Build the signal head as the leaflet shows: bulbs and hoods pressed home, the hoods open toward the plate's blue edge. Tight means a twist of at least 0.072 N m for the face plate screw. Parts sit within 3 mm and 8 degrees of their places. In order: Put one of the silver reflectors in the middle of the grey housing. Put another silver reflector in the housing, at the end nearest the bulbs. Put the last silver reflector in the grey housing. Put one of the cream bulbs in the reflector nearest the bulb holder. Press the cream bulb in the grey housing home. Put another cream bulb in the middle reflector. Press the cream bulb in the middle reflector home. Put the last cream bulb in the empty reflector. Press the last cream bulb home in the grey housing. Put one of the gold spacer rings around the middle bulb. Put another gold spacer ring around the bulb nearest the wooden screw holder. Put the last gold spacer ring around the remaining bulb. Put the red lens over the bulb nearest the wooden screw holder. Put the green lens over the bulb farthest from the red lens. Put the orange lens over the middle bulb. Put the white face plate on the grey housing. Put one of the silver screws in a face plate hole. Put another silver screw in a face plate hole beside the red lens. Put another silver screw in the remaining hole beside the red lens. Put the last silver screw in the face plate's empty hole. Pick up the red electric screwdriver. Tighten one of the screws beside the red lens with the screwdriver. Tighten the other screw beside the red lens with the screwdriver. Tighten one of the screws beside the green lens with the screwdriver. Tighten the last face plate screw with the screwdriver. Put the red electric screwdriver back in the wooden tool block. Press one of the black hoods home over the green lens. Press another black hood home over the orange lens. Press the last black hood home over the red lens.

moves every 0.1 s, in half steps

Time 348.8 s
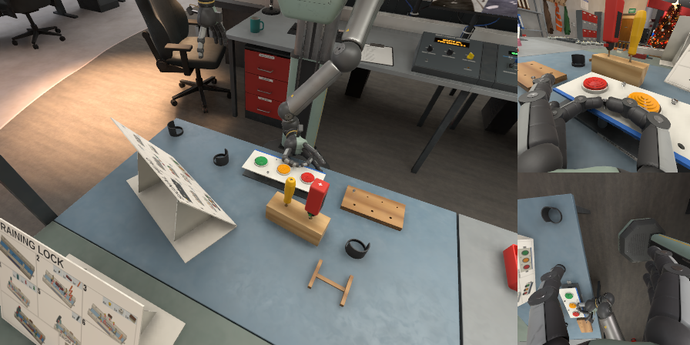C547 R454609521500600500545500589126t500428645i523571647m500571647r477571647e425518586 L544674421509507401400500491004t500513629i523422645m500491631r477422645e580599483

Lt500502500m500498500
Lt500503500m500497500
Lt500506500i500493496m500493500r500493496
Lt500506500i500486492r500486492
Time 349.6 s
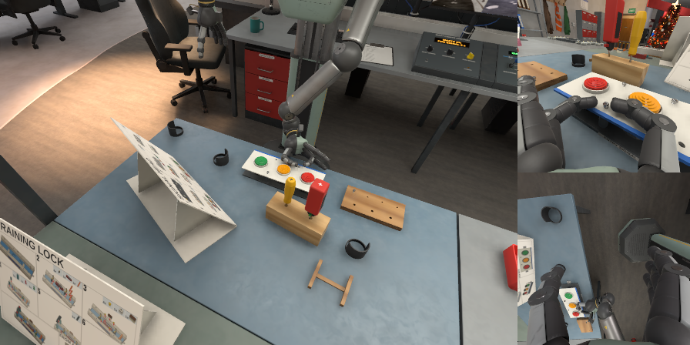C547 R455609521500600500545500589126t500428645i523571647m500571647r477571647e425518586 L544674421508507401400500492017t500518628i523401632m500484631r477401633e580599483

Lr500496497
Li500497498
Li500498498
Lt500502502i500496496
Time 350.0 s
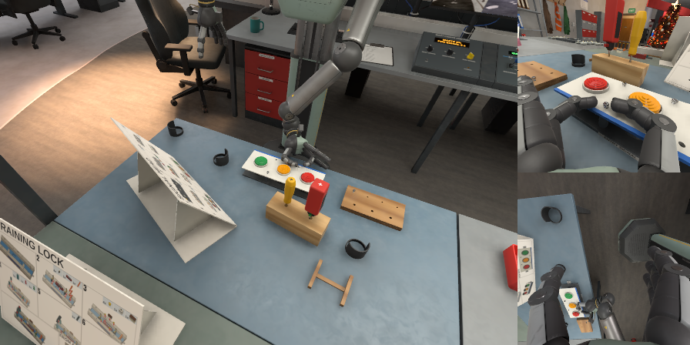C547 R455609521500600500545500589126t500428645i523571647m500571647r477571647e425518586 L544674421508507401400500492017t500519628i523400632m500484631r477398629e580599483

hold
hold
Lt500503502
L503500501
hold
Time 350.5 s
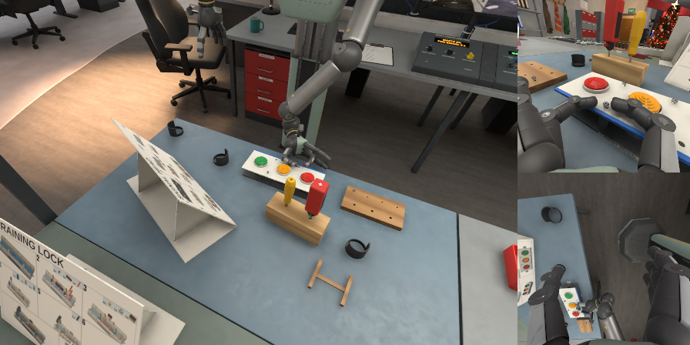C547 R455609521500600500545500589126t500428645i523571647m500571647r477571647e425518586 L544674421508507401400500492017t500519630i523398629m500484631r477398629e580599483

Lt500502502
hold
hold
L504500502
hold
Lt500501500
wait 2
L504494502t500502500m500499500
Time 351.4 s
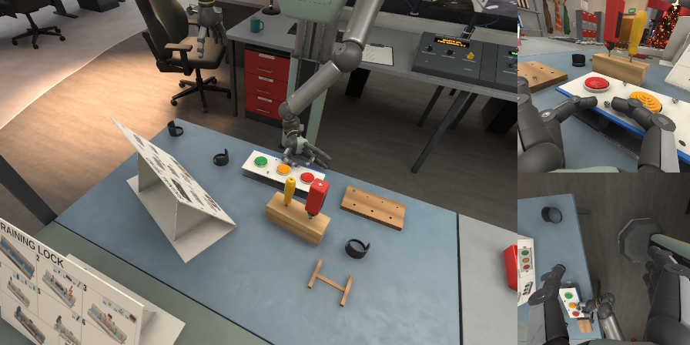C547 R455609521500600500545500589126t500428645i523571647m500571647r477571647e425518586 L544674421508507401400500492018t500520630i523398629m500484631r477398629e580599483

L504488502
L505480504t500500499
L506474506503498501500t500499499m500499500
L509472506515496502500
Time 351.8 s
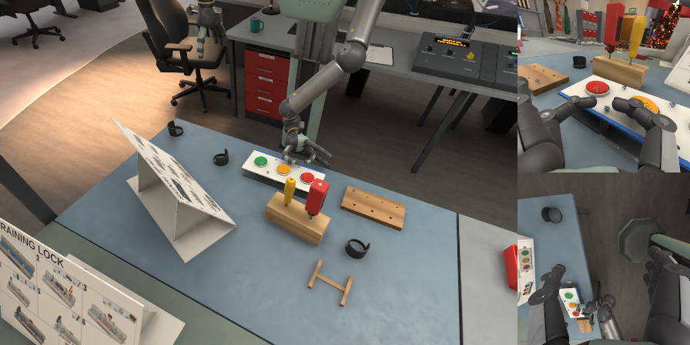C547 R454609521500600500545500589126t500428645i523571647m500571647r477571647e425518586 L545671422509508401400500491020t500520629i523398629m500483631r477398629e584598481

L513472506528496503500
L514470508533496503500e567474467
L513470506534494505500t500499500e572480476
L513472506535494506500e571490485
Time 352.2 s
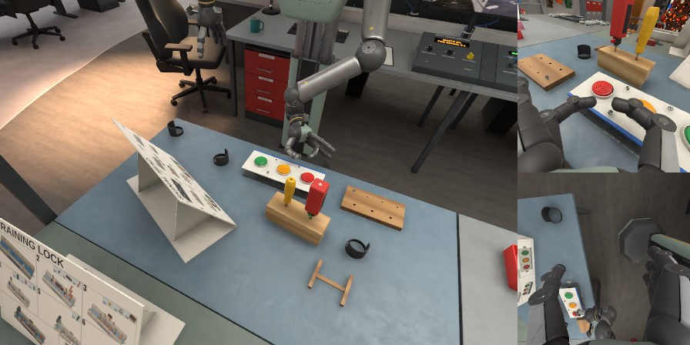C547 R455609521500600500545500589126t500428645i523571647m500571647r477571647e425518586 L547665424513532406401500487020t500520629i523398629m500482631r477398629e599594475

L510474505535494506500e566504496
L510476505532494506500e559520510
L510476505532494506500e549534521
L509478504533494507500e534546531
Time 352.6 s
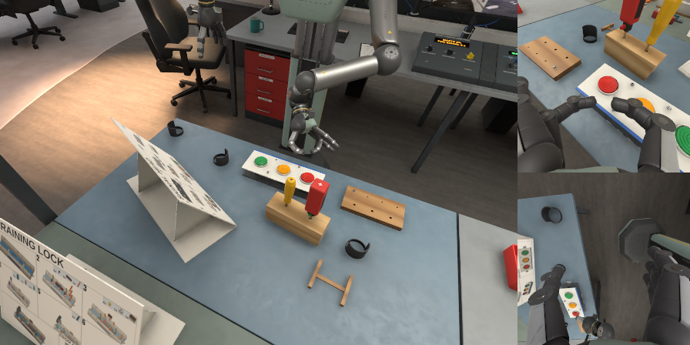C547 R455609521500600500545500589126t500428645i523571647m500571647r477571647e425518586 L549661425515556418402500482019t500519629i523398629m500482631r477398629e613599477

L508478502530494507500e514560541
L507480503526496507500e496566553
L507482503526496507500e479570563
L510482501526494507500e461570572
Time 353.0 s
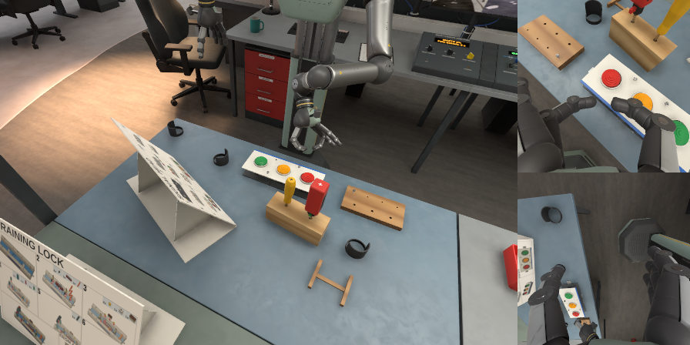C547 R455609521500600500545500589126t500428645i523571647m500571647r477571647e425518586 L550658426514573433402500479019t500519629i523398629m500482631r477398629e613614490

L512484500526492507500e439562576
L514486500529492508500e422546571
L514488500531492508500e413526557
L511490502531494508500e416506539
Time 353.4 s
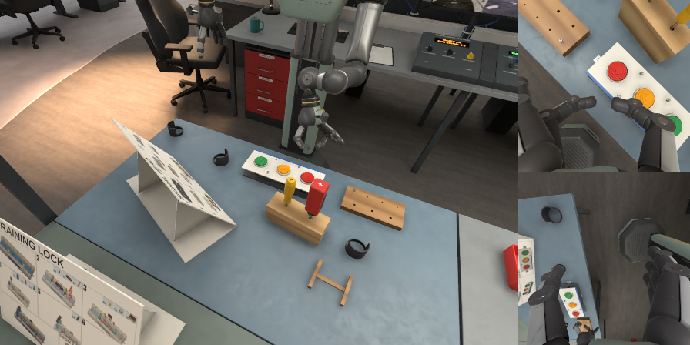C547 R455609521500600500545500589126t500428645i523571647m500571647r477571647e425518586 L551656426512588453403499474019t500519629i523398629m500482631r477398629e596625506

L508490502531494508500e423492520
L508492502533494510500e432482505
L507494500533494510500e433470491
L504496502520496506500
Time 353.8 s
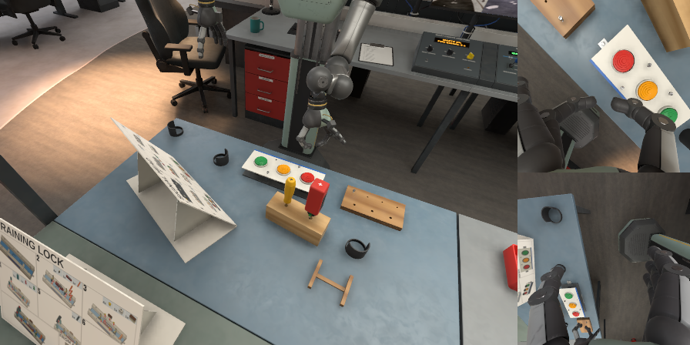C547 R455609521500600500545500589126t500428645i523571647m500571647r477571647e425518586 L552655427507596475405499470019t500519629i523398629m500482631r477398629e579622510

L501498502508498502500
L503498501
hold
hold
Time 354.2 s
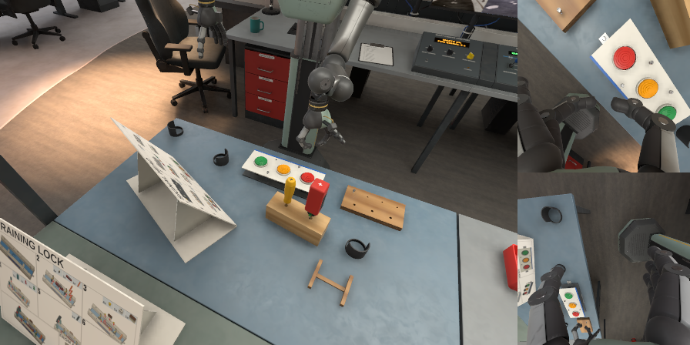C547 R455609521500600500545500589126t500428645i523571647m500571647r477571647e425518586 L552655427506598482405500469019t500519629i523398629m500482631r477398629e577620509

hold
hold
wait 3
L500498500498500501500
L498494497
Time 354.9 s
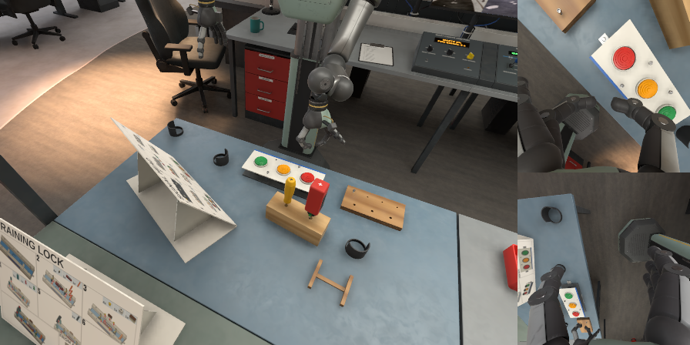C547 R455609521500600500545500589126t500428645i523571647m500571647r477571647e425518586 L552655427506598481405500469019t500519629i523398629m500482631r477398629e577621509

L492488491495502503500
L482480483492502505500
L472472475489502505500
L465464470485504507500
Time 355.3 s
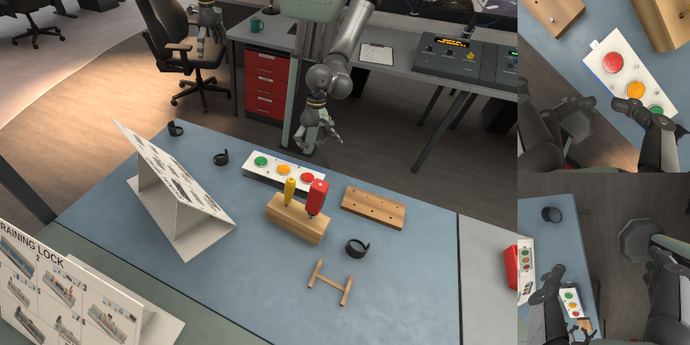C547 R455609521500600500545500589126t500428645i523571647m500571647r477571647e425518586 L548651423503597475405495470019t500519629i523398629m500482631r477398629e578619506

L458460467484506508500
L450454466483506511500
L446454468481508512500
L442452468481508512500
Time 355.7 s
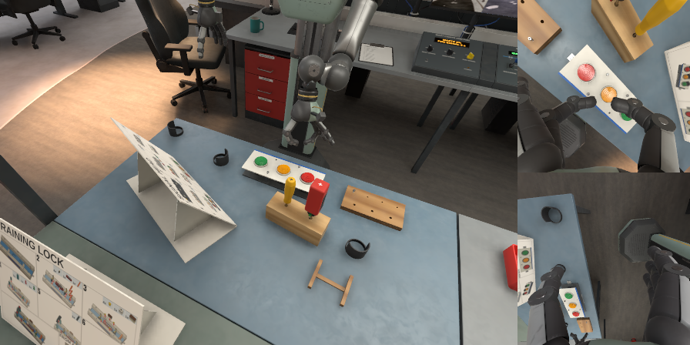C547 R455609521500600500545500589126t500428645i523571647m500571647r477571647e425518586 L538643416496594465404487475019t500519629i523398629m500482631r477398629e581615498

L442454473483510513500
L446458478485510514500e530464450
L449468483489510512500e532460446
L455478486490510511500e538458448
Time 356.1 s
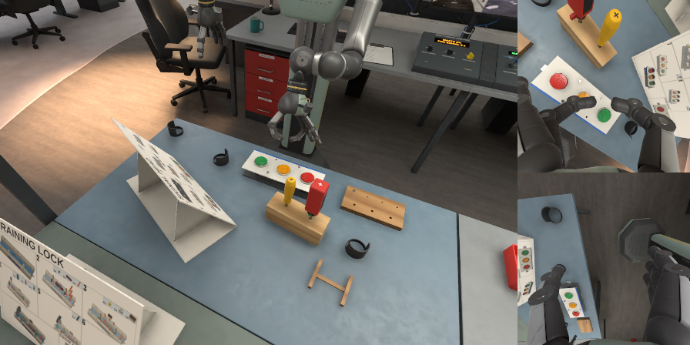C547 R455609521500600500545500589126t500428645i523571647m500571647r477571647e425518586 L523634409484587454404475485019t500519629i523398629m500482631r477398629e587608488

L467490490494510509500e540456451
L481500493500508507500e541452453
L498512494503506505500e542448454
L516522492507502503500e546446457
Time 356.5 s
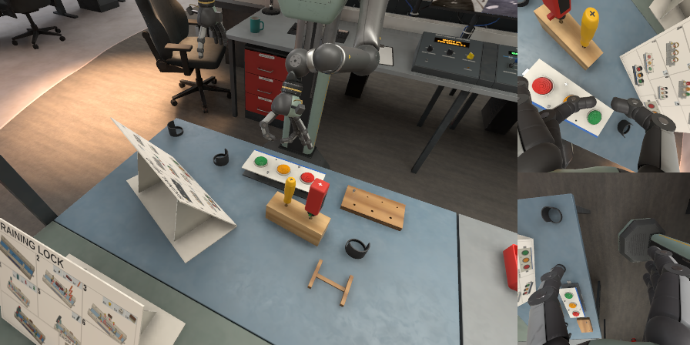C547 R455609521500600500545500589126t500428645i523571647m500571647r477571647e425518586 L518634407478586453405470490019t500519629i523398629m500482631r477398629e596598478

L534532490511498502500e547448463
L555540489514494500500e545448467
L574544486518490498500e547446470
L592544484519486497500e548446474
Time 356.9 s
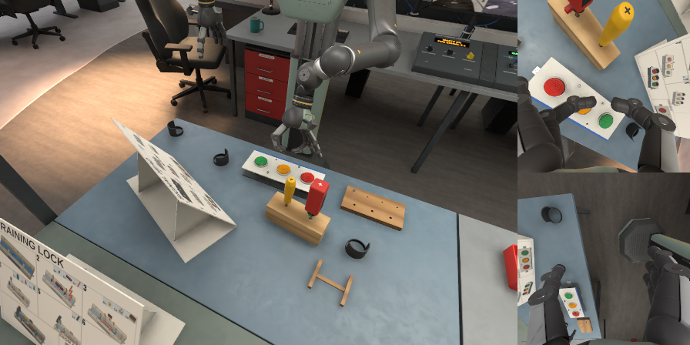C547 R455609521500600500545500589126t500428645i523571647m500571647r477571647e425518586 L529644404481590461406472482019t500519629i523398629m500482631r477398629e607587470

L607542486521482496500e548446479
L618540489523476495500e544450484
L627534488523472495500e542452488
L632528492521470496500e544456491
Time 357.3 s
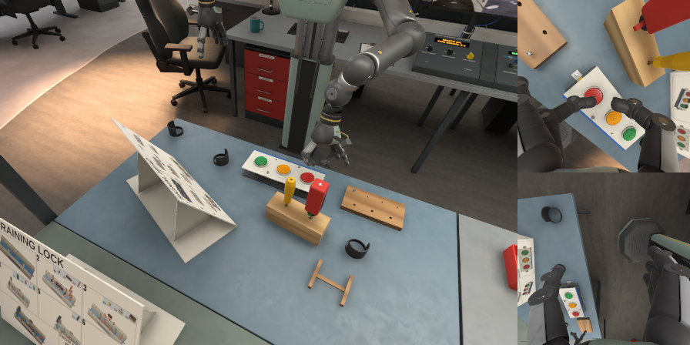C547 R455609521500600500545500589126t500428645i523571647m500571647r477571647e425518586 L555653401490596474410480462019t500519629i523398629m500482631r477398629e619576466

L634522495521468496500e543460497
L631518502519468497500e538464497
L624512504517468496500e536464501
L619506508517468496500e530470502
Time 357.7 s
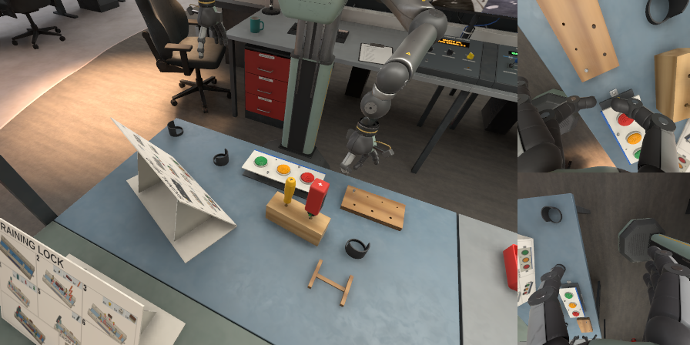C547 R455609521500600500545500589126t500428645i523571647m500571647r477571647e425518586 L585658400497599486422489438019t500519629i523398629m500482631r477398629e630567466

L606502511516470499500e527476504
L596502513513472499500e521480503
L582500514511476498500e519484504
L566498515509480499500e515488505
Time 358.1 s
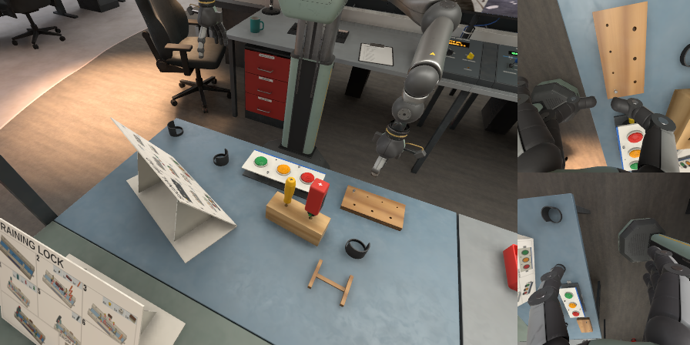C547 R455609521500600500545500589126t500428645i523571647m500571647r477571647e425518586 L606658402500600496437497422019t500519629i523398629m500482631r477398629e637563467

L554496513507482500500e511490502
L540496510504486500500e507492503
L524498508503492501500
L509498506
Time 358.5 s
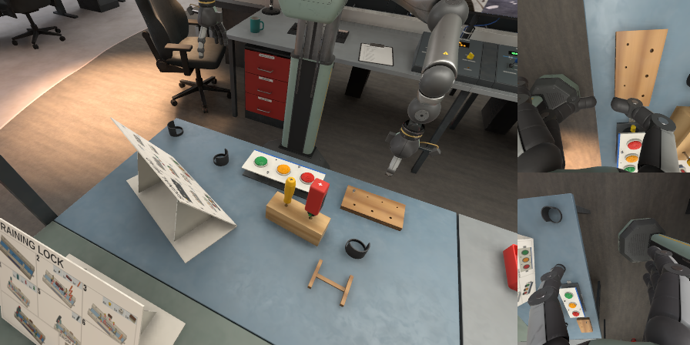C547 R455609521500600500545500589126t500428645i523571647m500571647r477571647e425517586 L615658404500600500446499416019t500519629i523398629m500482631r477398629e641561469

L502498503
hold
hold
hold
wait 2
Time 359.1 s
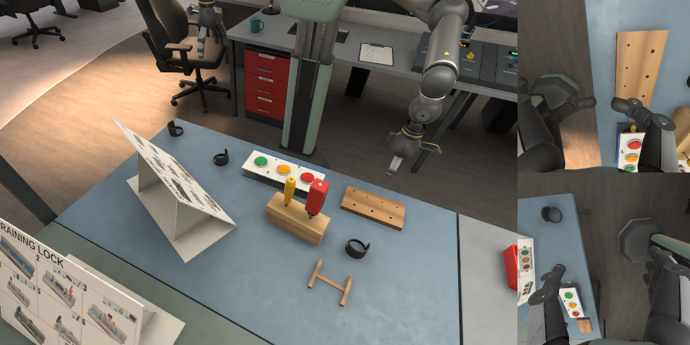C547 R455609521500600500545500589126t500428645i523571647m500571647r477571647e425517586 L616658404500600500446500416019t500519629i523398629m500482631r477398629e641561469

L499496506
hold
hold
L499498503
B502502500
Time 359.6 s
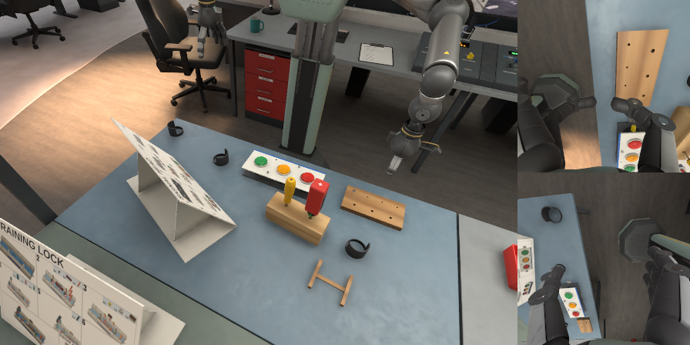C547 R455609521500600500545500589126t500428645i523571647m500571647r477571647e425517586 L616658404500600500446500416019t500519629i523398629m500482631r477398629e641561469

B508509500
B517518500
L502504496502500499500 B525526500
B532532500
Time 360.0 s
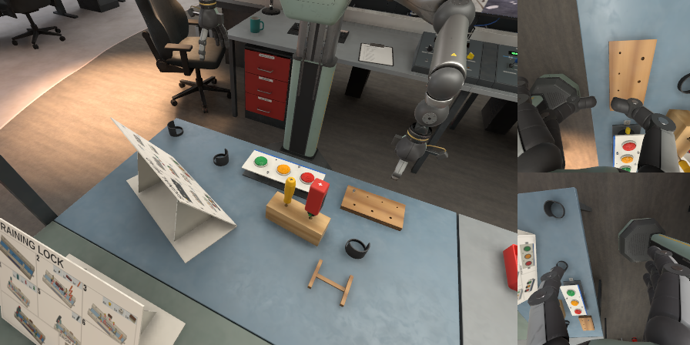C547 R458609513500600500545500589126t500428645i523571647m500571647r477571647e429517576 L618657396500600500446500416019t500519629i523398629m500482631r477398629e643561459

B537538501
B542543501
B543545500
B543545500
